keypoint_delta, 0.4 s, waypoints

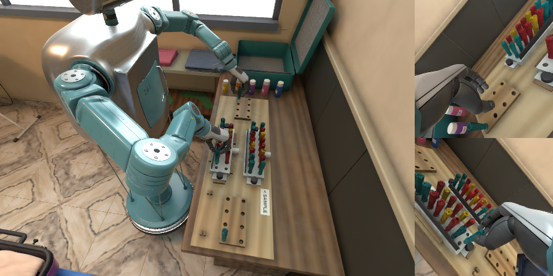R 36 660 537, 0 100 0, 100 0 5, 13, tips 16 31 124, 21 59 125, 4 59 125. L 157 676 924, 0 100 0, -93 0 36, 31, tips 15 -24 124, 22 -70 126, 4 -70 125. Base. Camera 1628, -1 74 67, 100 1 0

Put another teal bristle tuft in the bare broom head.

R499523503513501502488501500t500511497i500492497m500495498 L520507589496499501505499498t500500500i500500500m500501500
